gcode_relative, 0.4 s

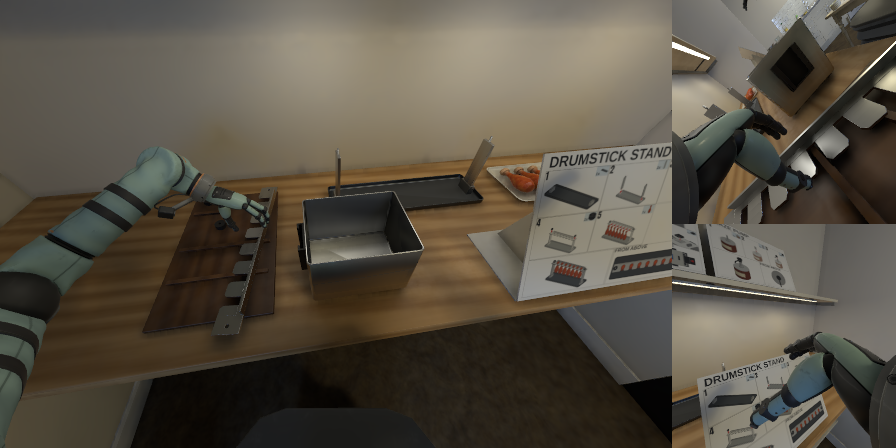R 310 -483 1242, 71 31 -63, 60 -73 33, 81, tips 13 -10 103, 18 89 104, 3 90 105. L 537 214 937, -3 -21 -98, -3 98 -21, 65, tips 13 -1 105, 17 -77 106, 4 -80 105. Base. Head 0 38. Camera 157 -1 1345, 69 0 -73, 0 -100 0

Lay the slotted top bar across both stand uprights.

T2 G91 G1 X0.4 Y0.2 Z-27.1 A0.0 B0.0 C0.0 S56.1
T2 M100 (thumb) -0.4 -4.1 0.1
T2 M100 (index) 0.5 3.4 0.2
T2 M100 (middle) 0.0 3.6 0.0
